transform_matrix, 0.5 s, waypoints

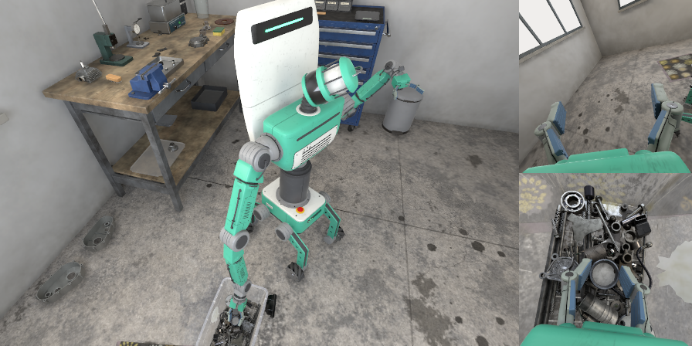R 183 -618 55, 24 -50 -83, -91 -42 0, 45. L 226 584 879, 80 -55 -23, -58 -80 -14, 116. Base. Camera 662 -838 1611, -53 47 -70, 68 73 -2
right matrix: 0.349 -0.907 0.237 0.183 -0.754 -0.422 -0.503 -0.618 0.556 -0.003 -0.831 0.055; gripper: 0.045
left matrix: 0.113 -0.585 0.803 0.226 -0.247 -0.800 -0.548 0.584 0.962 -0.136 -0.235 0.879; gripper: 0.116
base: 0.000 0.000 0.000

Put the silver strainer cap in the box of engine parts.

right matrix: 0.358 -0.903 0.238 0.184 -0.744 -0.430 -0.512 -0.618 0.564 0.006 -0.826 0.051; gripper: 0.034
left matrix: 0.112 -0.585 0.803 0.226 -0.248 -0.799 -0.547 0.584 0.962 -0.138 -0.234 0.879
